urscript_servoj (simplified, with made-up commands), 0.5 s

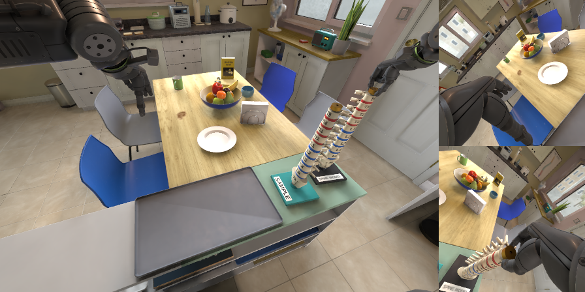R joints 113 67 -97 57 90 -70 1, 577 -567 408, 0 1 -100, 98 -19 0, 14, tips 11 21 105, 13 57 105, 6 38 58, -9 35 52, -18 34 48. L joints 132 35 -115 101 90 -67 65, 556 119 435, 0 0 -100, -100 0 0, 81, tips 13 10 103, 18 -89 104, 3 -90 105, -11 -90 102, -24 -88 86. Torso joints 738. Base. Head -8 44. Camera 135 -13 662, 71 -10 -70, -14 -99 0
right: servoj([1.9774, 1.1646, -1.6995, 0.9924, 1.5679, -1.2162, 0.0114])
right: rq_move(212)
right: set_thumb([0.011, 0.021, 0.105])
right: set_index([0.013, 0.057, 0.105])
right: set_middle([0.006, 0.038, 0.058])
right: set_ring([-0.009, 0.035, 0.052])
right: set_little([-0.018, 0.034, 0.048])
left: servoj([2.3087, 0.6091, -2.0133, 1.7611, 1.5724, -1.1740, 1.1349])
left: rq_move(0)
left: set_thumb([0.013, 0.010, 0.103])
left: set_index([0.018, -0.089, 0.104])
left: set_middle([0.003, -0.090, 0.105])
left: set_ring([-0.011, -0.090, 0.102])
left: set_little([-0.024, -0.088, 0.086])
set_torso([0.738])
set_base([0.000, 0.000, 0.0000])
set_head([-0.1393, 0.7673])

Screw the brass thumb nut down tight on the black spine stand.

right: servoj([1.9771, 1.1639, -1.6998, 0.9913, 1.5679, -1.2167, 0.0115])
right: rq_move(223)
right: set_thumb([-0.004, 0.025, 0.104])
right: set_index([0.028, 0.054, 0.105])
right: set_little([-0.017, 0.034, 0.048])
set_base([0.000, 0.000, 0.0001])
set_head([-0.1409, 0.7668])
